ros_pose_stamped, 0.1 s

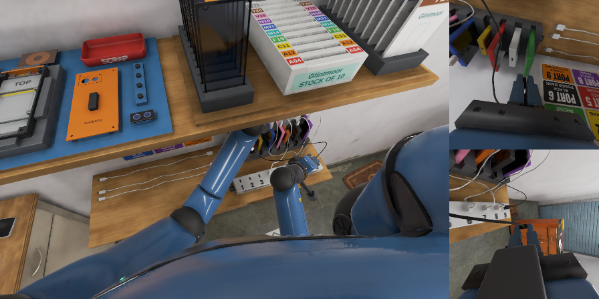R 327 -423 194, 30 -81 -51, 9 -51 86, 15. L 513 -182 222, 50 0 -86, 0 100 0, 9. Base. Camera 94 -20 839, 50 -14 -86, -27 -96 0
right_pose: {position: {x: 0.3268, y: -0.4234, z: 0.1943}, orientation: {x: 0.860, y: 0.114, z: 0.113, w: 0.484}}
right_gripper: {position: 0.0148}
left_pose: {position: {x: 0.5127, y: -0.1816, z: 0.2224}, orientation: {x: 0.001, y: 0.966, z: -0.001, w: 0.260}}
left_gripper: {position: 0.0088}
base: {forward: 0.0000, left: 0.0000, turn_left: 0.000}

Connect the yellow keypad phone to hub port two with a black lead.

right_pose: {position: {x: 0.3274, y: -0.4228, z: 0.1944}, orientation: {x: 0.860, y: 0.114, z: 0.112, w: 0.484}}
right_gripper: {position: 0.0000}
left_pose: {position: {x: 0.5135, y: -0.1809, z: 0.2222}, orientation: {x: 0.001, y: 0.966, z: -0.002, w: 0.260}}
left_gripper: {position: 0.0000}
base: {forward: -0.0082, left: -0.0351, turn_left: 0.000}
